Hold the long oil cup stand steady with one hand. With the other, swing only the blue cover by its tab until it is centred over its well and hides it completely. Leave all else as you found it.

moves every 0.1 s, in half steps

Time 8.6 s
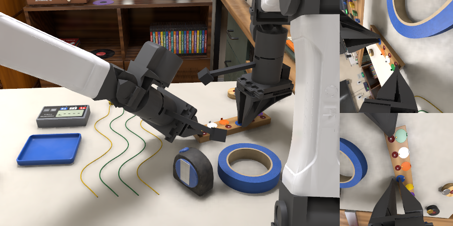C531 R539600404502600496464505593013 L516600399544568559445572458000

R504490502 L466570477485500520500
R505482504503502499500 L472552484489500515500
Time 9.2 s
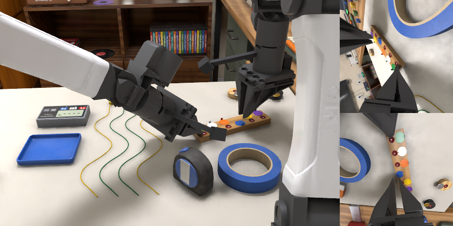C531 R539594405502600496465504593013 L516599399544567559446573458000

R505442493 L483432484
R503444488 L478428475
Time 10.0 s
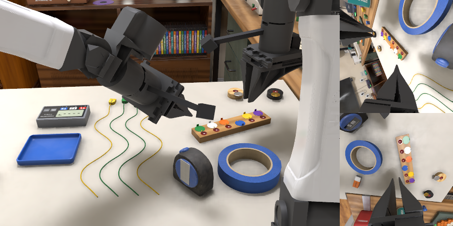C531 R539582399502600495465505594013 L509584391544568559445572458000

L497496497
hold
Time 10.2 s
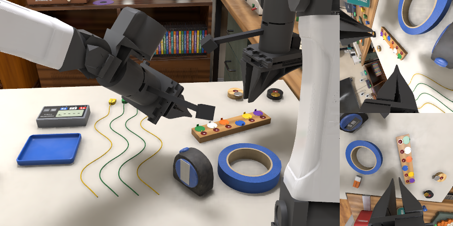C531 R539582399502600495465505594013 L509584391544568559445572458000

hold
hold
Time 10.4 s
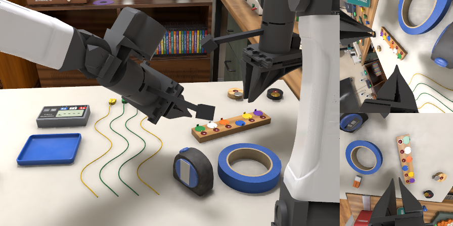C531 R539582399502600495465505594013 L509584391544568559445572458000

hold
hold
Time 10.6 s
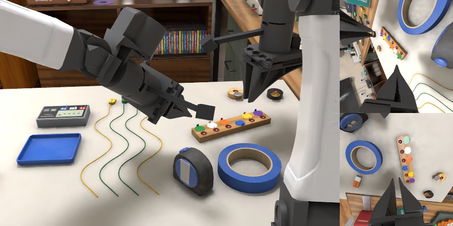C531 R539582399502600495465505594013 L509584391544568559445572458000

hold
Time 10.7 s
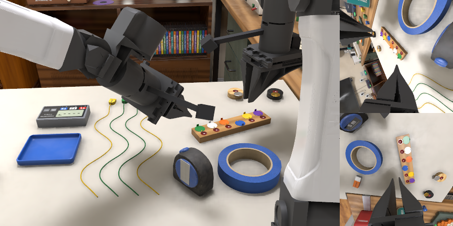C531 R539582399502600495465505594013 L509584391544568559445572458000

hold
hold
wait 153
done
